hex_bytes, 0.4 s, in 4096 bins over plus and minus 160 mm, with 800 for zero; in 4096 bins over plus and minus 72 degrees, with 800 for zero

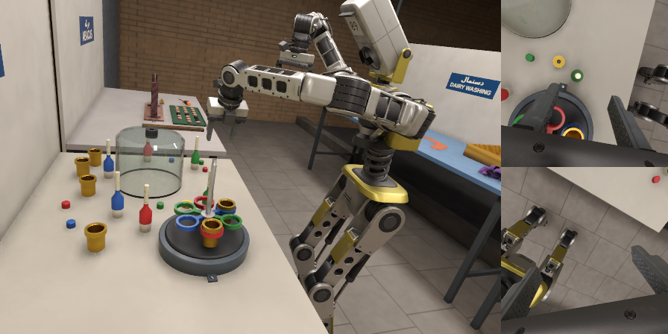R 170 147 1138, 0 100 0, -84 0 54, 110. L -44 293 901, -10 94 33, 95 0 30, 60. Base. Camera 571, 6 39 92, 99 -16 0

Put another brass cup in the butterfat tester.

80080080080080080000080680580180080080073B92280080C
